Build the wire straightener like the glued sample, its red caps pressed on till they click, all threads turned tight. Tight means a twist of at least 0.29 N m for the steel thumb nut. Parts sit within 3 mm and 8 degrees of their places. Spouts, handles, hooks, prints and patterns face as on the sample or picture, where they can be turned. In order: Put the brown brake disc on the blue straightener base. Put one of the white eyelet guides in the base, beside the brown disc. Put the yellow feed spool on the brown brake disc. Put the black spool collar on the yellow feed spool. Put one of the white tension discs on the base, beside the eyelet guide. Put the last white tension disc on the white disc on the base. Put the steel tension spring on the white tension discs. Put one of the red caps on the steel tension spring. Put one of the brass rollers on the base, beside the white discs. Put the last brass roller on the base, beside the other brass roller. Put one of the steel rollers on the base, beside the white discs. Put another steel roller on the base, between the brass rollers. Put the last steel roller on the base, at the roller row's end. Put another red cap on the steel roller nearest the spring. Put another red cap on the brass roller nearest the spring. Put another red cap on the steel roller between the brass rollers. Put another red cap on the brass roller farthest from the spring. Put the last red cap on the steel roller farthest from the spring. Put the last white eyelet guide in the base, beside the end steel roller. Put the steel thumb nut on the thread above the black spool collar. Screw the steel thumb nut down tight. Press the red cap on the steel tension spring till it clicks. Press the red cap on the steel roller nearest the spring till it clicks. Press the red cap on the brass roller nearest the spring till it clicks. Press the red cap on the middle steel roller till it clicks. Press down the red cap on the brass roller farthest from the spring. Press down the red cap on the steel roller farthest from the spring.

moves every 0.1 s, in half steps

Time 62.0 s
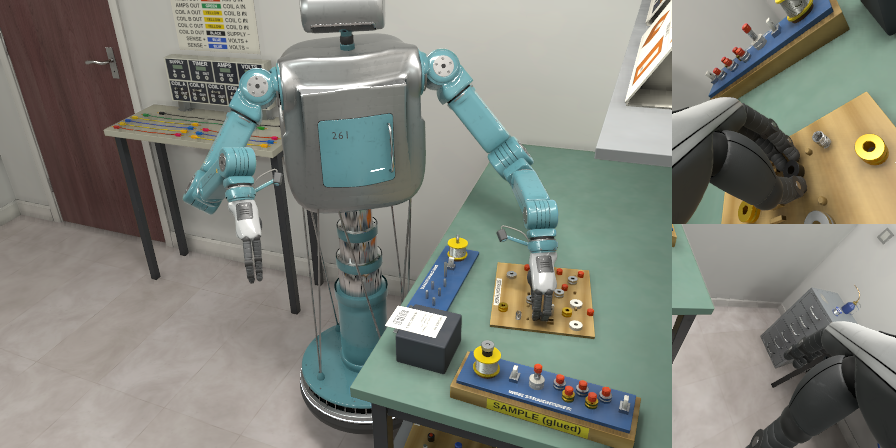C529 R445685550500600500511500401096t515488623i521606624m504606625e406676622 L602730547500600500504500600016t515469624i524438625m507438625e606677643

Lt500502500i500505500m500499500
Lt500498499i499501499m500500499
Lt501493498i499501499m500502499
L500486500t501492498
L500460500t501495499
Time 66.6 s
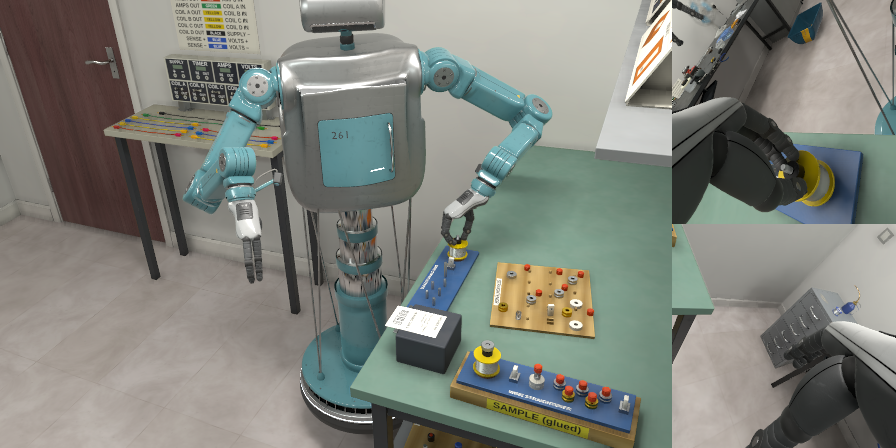C529 R445685550500600500511500401096t515488623i521606624m504606625e406676623 L567717614500600500594500535019t515470624i524437625m506437625e628662680

L500488500t500505500i500494500m500494500
L502464500t500506500i500493500m500493500
L510448488500492500500
L522444465500478500500
L533458447500468502500
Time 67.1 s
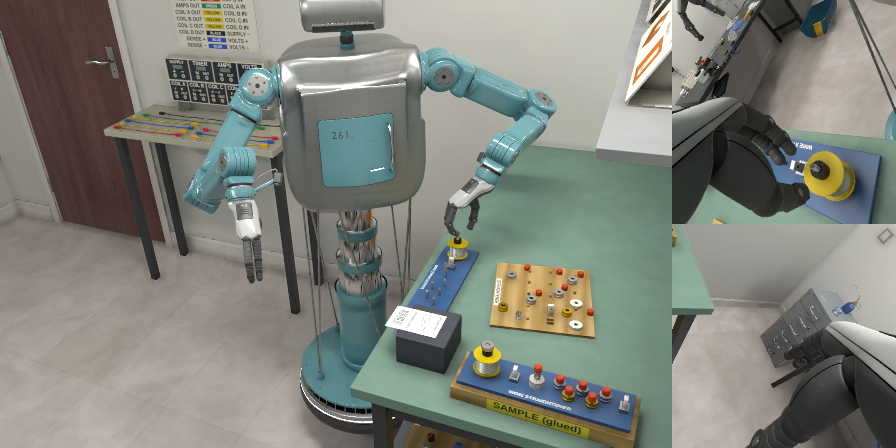C529 R445685550500600500511500401096t515488623i521606624m504606625e406676623 L570707609500600500590500544031t515476624i524430625m506430625e630658678

L540480440500464502500
L543498438500462500500
L540506440500462498500
L538508442498462500500
L538508445498464500500
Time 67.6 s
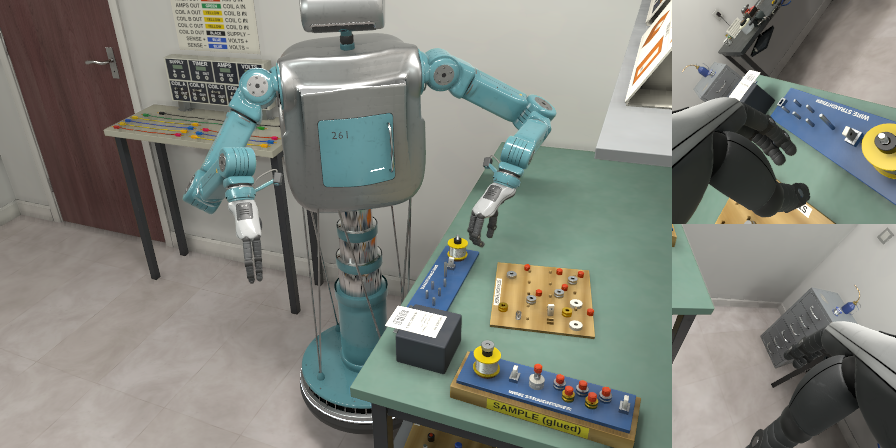C529 R445685550500600500511500401096t515488623i521606624m504606625e406676623 L581707593500600500570500572032t515476624i524429625m506429625e629660675

L535508447500464500500
L535508447500462500500
L535510449500462500500
L535508451498462498500
L533508451498462498500
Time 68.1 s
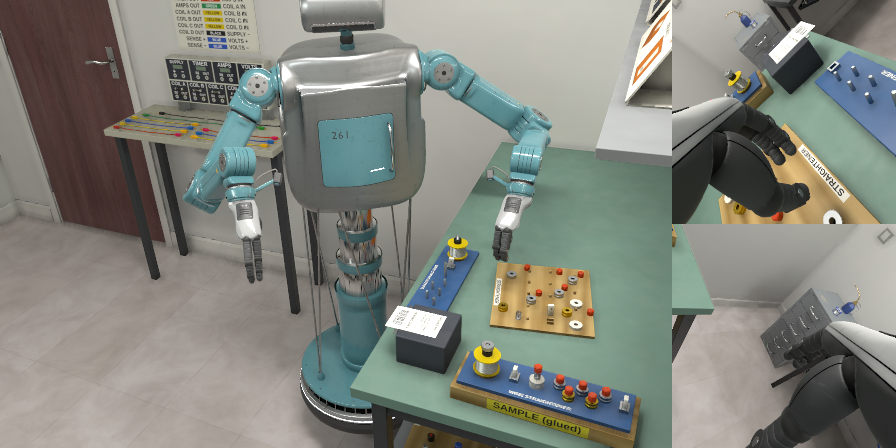C529 R445685550500600500511500401096t515488623i521606624m504606625e406676623 L590709580500600500541500591032t515476624i524429625m506429625e625666669

L533508449500462500500
L533508451500462500500
L533508451498462500500
L533508451498462498500
L535506449500462498500
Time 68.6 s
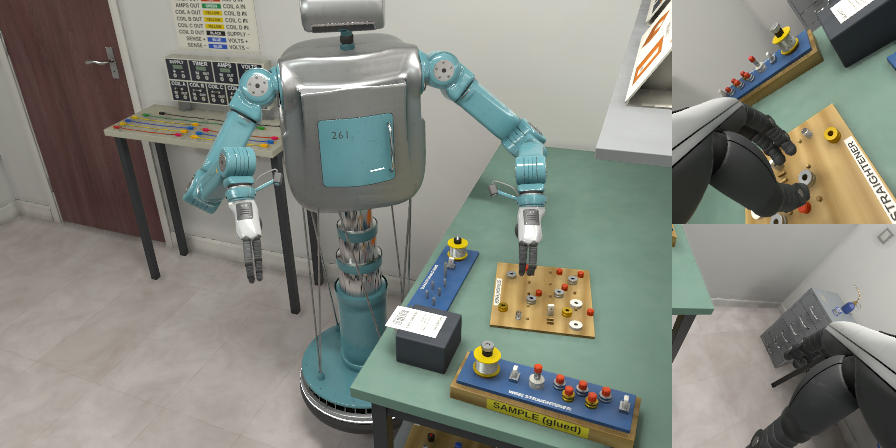C529 R445685550500600500511500401096t515488623i521606624m504606625e406676623 L599711567500600500508500600032t515476624i524429625m506429625e619672661

L535506449500464500500
L535508449498464500500
L535510447498462498500
L536508445500462498500
L536508443500462500500
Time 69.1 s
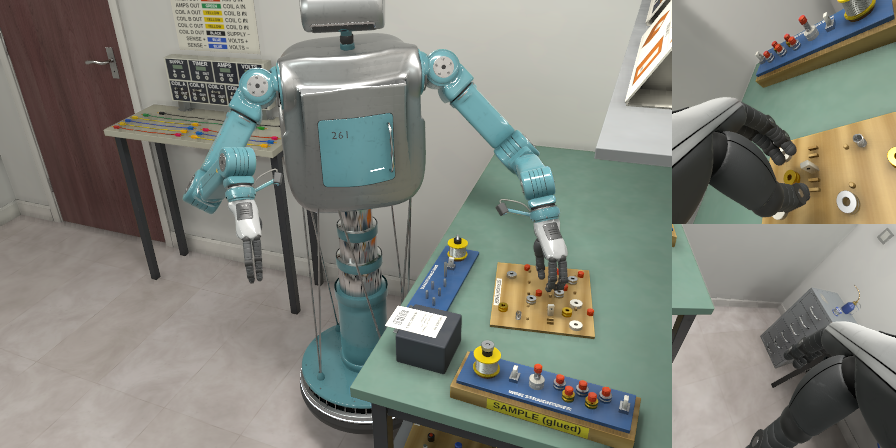C529 R445685550500600500511500401096t515488623i521606624m504606625e406676623 L609713553500600500474499597032t515476624i524429625m506429625e612675649

L538510443500462500500
L540516440498462500500
L543522436498462498500
L538530445500468498500
L525536462500478498500
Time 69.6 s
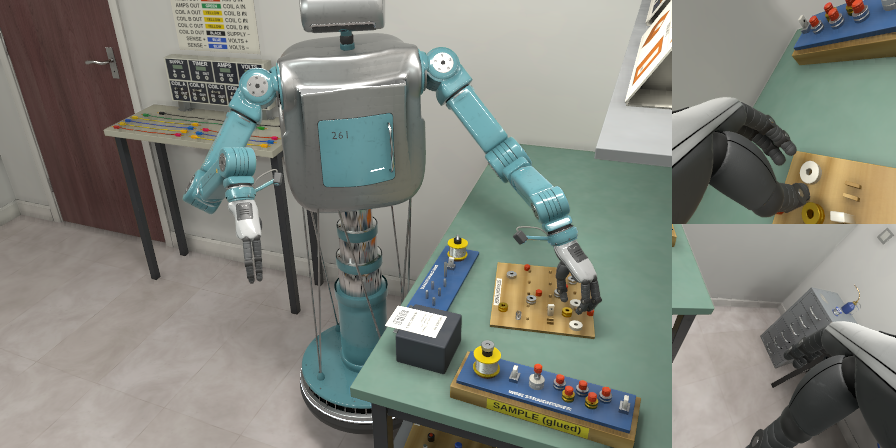C529 R445685550500600500511500401096t515488623i521606624m504606625e406676623 L618718539499600501447499584032t515476624i524429625m506429625e602673632

L516532478498488498500
hold
L502504498498498500500
hold
hold
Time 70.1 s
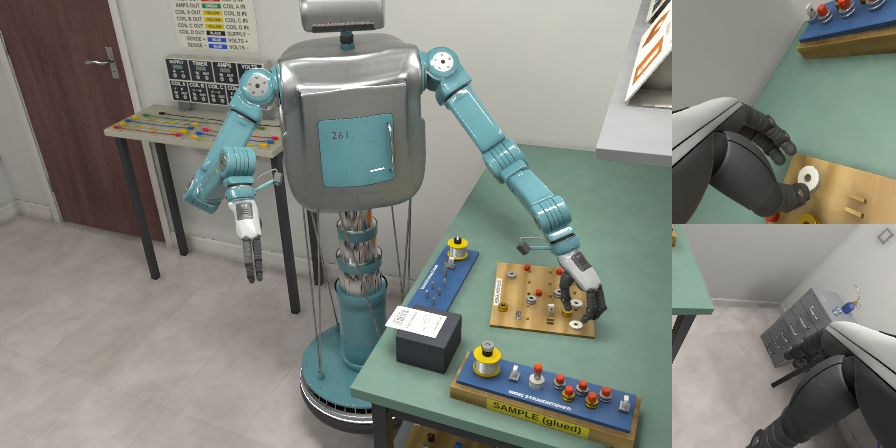C529 R445685550500600500511500401096t515488623i521606624m504606625e406676623 L620722536500600500442500581032t515476624i524429625m506429625e599672629

L500518500
L500534500
L498540500
L498534500
L500520502
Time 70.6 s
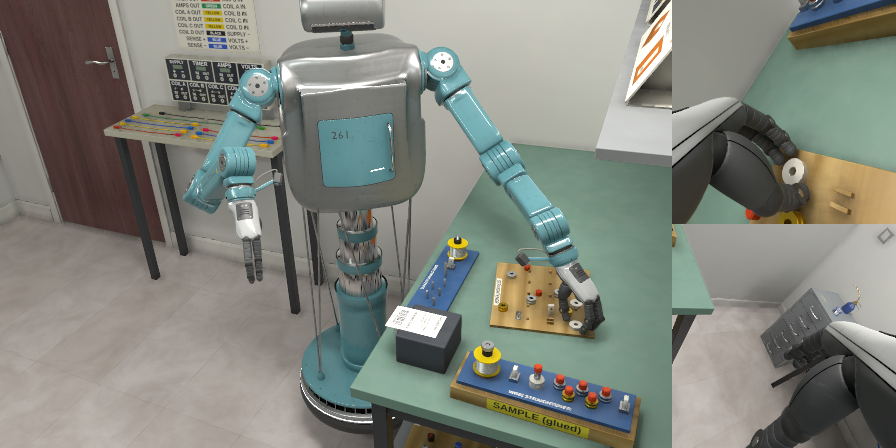C529 R445685550500600500511500401096t515488623i521606624m504606625e406676623 L620730536500600500442500581032t515476624i524429625m506429625e597673628

hold
Lt500501500
hold
Lt500501501
Lt500497500i500504500m500504500
L500502500
Lt500496500i500505500m500504500
Li500505500m500504500
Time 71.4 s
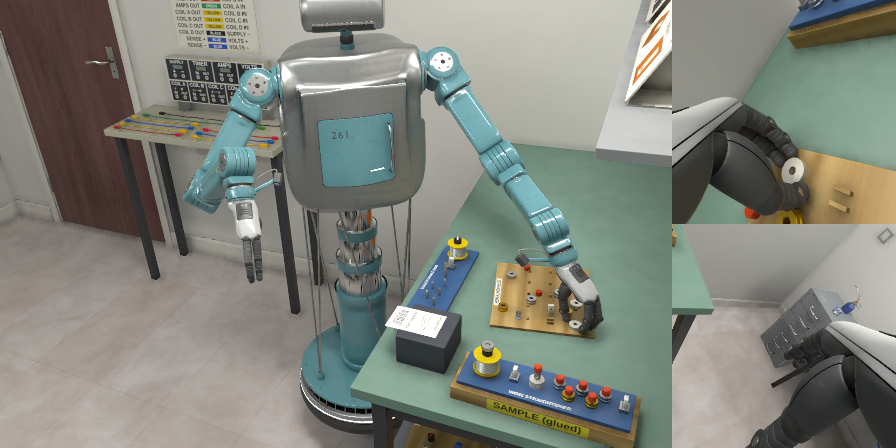C529 R445685550500600500511500401096t515488623i521606624m504606625e406676623 L620730536500600500442500581026t515475624i524433625m506433625e597673628

Lt500496500i500505500m500504500
Lt500495500i500505500m500504500
Lt500498500i500501500m501500500
Lt501495499i499501499m500501499
hold
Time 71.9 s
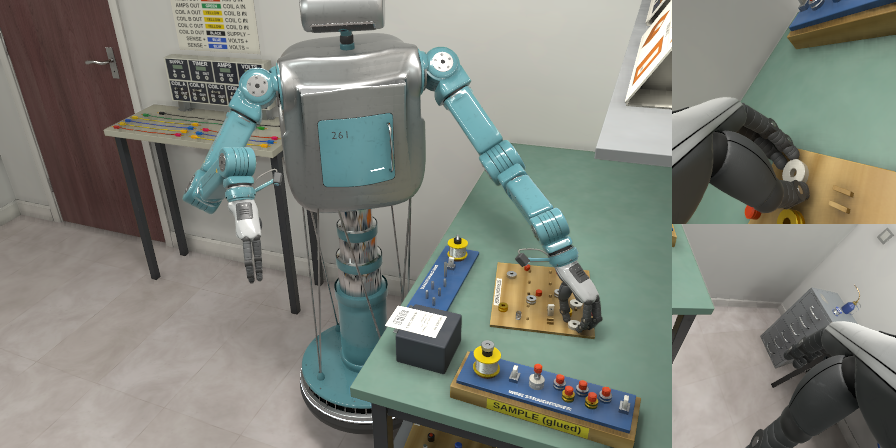C529 R445685550500600500511500401096t515488623i521606624m504606625e406676623 L620729536500600500442500581023t515474625i524436626m507435625e597673628

Lt501493498i500503499m500503499
L500488500
L498464502
L484444513
L457438537500502500500
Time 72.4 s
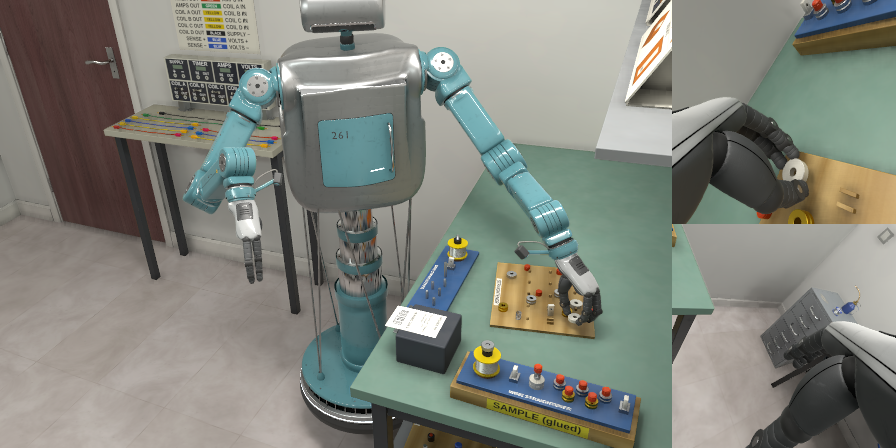C529 R445685550500600500511500401096t515488623i521606624m504606625e406676623 L619723537500600500442500581022t515473624i524436625m507435625e599673630

L434448558500504500500
L422464568500506500500
L417476573502506500500
L414482575502504500500
L412484575502504500500
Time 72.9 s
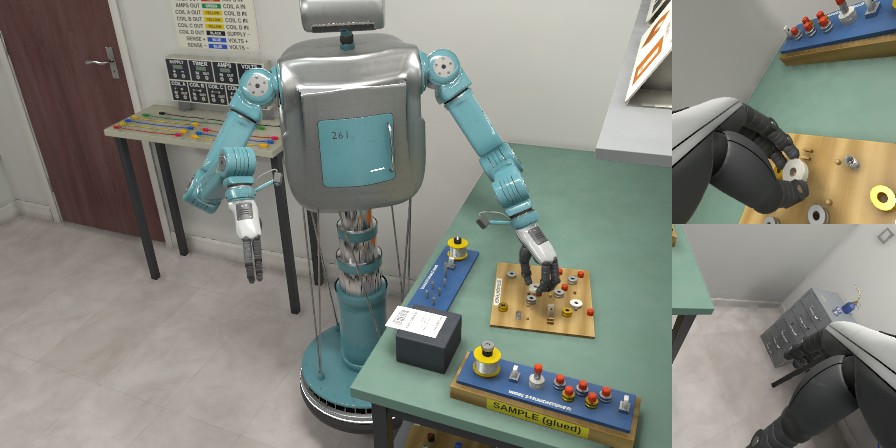C529 R445685550500600500511500401096t515488623i521606624m504606625e406676623 L601714552501600500445501583022t515473624i524436625m507435625e600682645

L412484575502506502500
L414484575502506502500
L414484575502506500500
L412484575500506500500e483518530
L412484575500506500500
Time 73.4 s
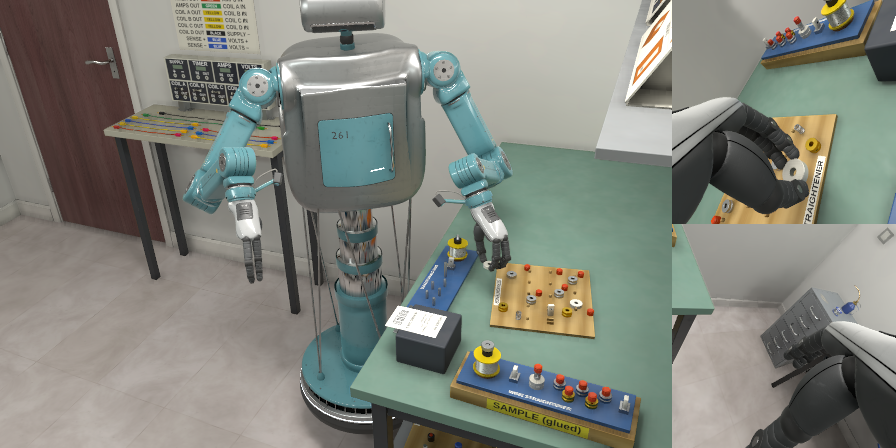C529 R445685550500600500511500401096t515488623i521606624m504606625e406676623 L577709574500600499450501586022t515473624i524436625m507435625e596688656

L415488573502504500500
L415494573502504500500
L427508561
L448524542502504502500
L472526524
